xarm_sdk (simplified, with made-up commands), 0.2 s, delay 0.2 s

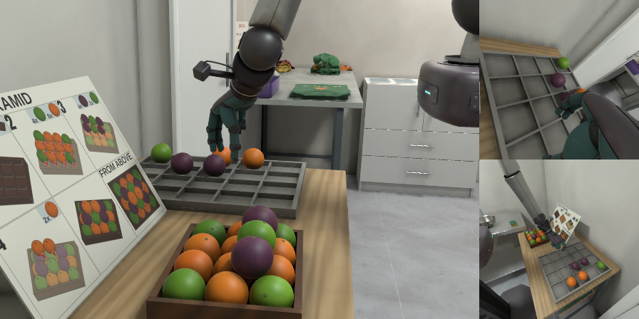R 517 -30 955, 0 0 -100, 61 -79 0, 65, tips 15 7 125, 24 87 125, 7 87 125, -10 40 66, -21 39 60. Base. Camera 306 929 1205, 18 -95 -27, -98 -19 1
arm.set_servo_cartesian([517.2, -30.1, 954.7, -179.7, 0.1, 37.9])
arm.set_gripper_position(575)
arm.move_thumb(14.6, 6.7, 124.6)
arm.move_index(24.0, 86.7, 125.5)
arm.move_middle(6.6, 86.7, 125.3)
arm.move_ring(-9.6, 40.0, 65.8)
arm.move_little(-21.1, 38.7, 59.7)
base.move(0.0, 0.0, 0.0)

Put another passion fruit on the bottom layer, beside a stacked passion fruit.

arm.set_servo_cartesian([564.6, -145.4, 943.5, -180.0, 0.2, 33.5])
arm.set_gripper_position(577)
arm.move_thumb(14.6, 6.6, 124.6)
arm.move_index(23.9, 86.9, 125.5)
arm.move_middle(6.5, 86.9, 125.3)
arm.move_ring(-9.6, 40.0, 65.7)
arm.move_little(-20.9, 38.6, 59.8)
base.move(-0.1, 0.1, 0.0)
